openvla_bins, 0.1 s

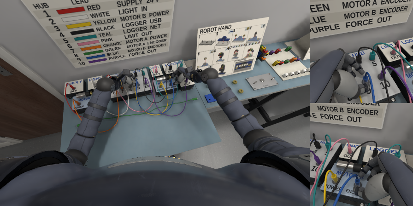R 101 -126 729, -57 45 69, -16 -88 44, 10, tips 14 29 124, 15 65 125, 6 42 72, -10 41 63, -21 39 59. L -110 -121 722, 56 25 79, 24 86 -44, 10, tips 15 -29 125, 15 -65 126, 6 -44 74, -10 -40 66, -21 -39 60. Base. Head 0 63. Camera 666, 0 -45 -89

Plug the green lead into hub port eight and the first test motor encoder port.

130 125 122 128 128 128 26 128 128 128 128 128 128 128 128 129 128 128 129 128 128 128 125 125 116 127 125 129 28 128 128 128 128 128 128 128 128 128 128 128 128 128 128 128 128 128 128 128 128
